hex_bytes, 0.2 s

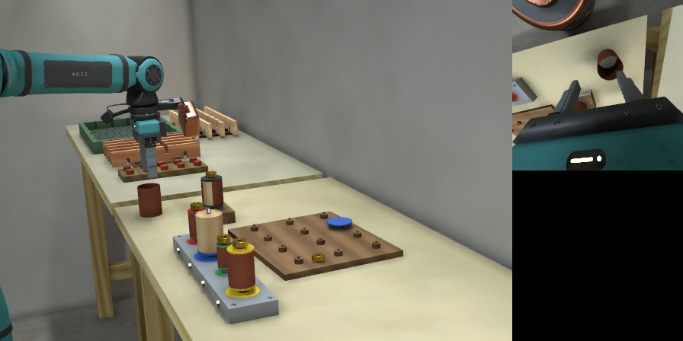R -272 400 1688, 1 100 -1, -32 1 95, 67. Camera 517, -1 24 97, 100 5 0

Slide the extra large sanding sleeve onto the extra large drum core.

8178868928027FA7EE637
